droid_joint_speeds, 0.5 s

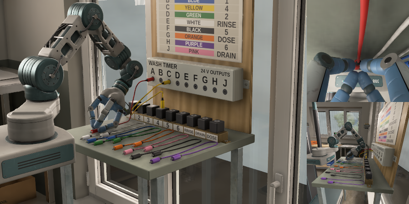R joints -47 42 41 106 26 81 106, 360 87 28, -75 -13 -65, -33 -78 54, 9, tips 0 -18 155, 17 0 156, 0 10 153, -9 0 153. Torso joints 576. Base. Camera -643 -1367 523, 64 73 -23, 75 -66 -2

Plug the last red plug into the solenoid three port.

[-0.23, 0.42, -0.70, 0.25, -0.19, -0.21, 0.00, 1.00, 0.000, -0.017, 0.008, 0.023, 0.000, 0.016, 0.000, 0.022, 0.014, -0.025, 0.000, 0.014, 0.000, 0.000, 0.000, 0.000]
